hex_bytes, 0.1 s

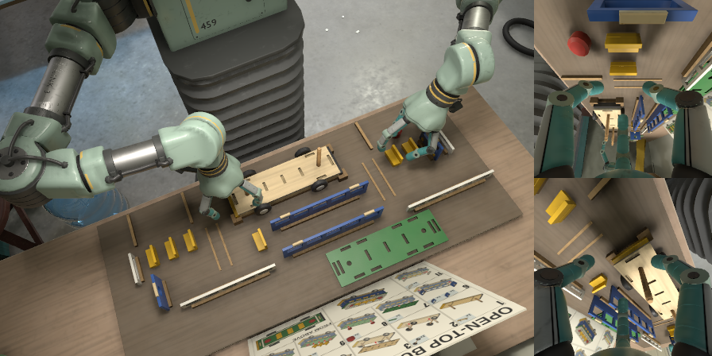R -151 813 357, 8 100 -2, 69 -4 72, 90, tips 0 -53 147, 46 26 147, -46 26 147. L 221 822 478, -40 90 -17, 75 21 -63, 64, tips 0 40 147, 34 -20 147, -34 -20 147. Base. Camera 914, -8 89 44, 100 9 0

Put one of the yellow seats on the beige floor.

82F77180A7CA7DE71B5E68008008008008008008008008008008008008008008008C5800800800800800800800800800800800800
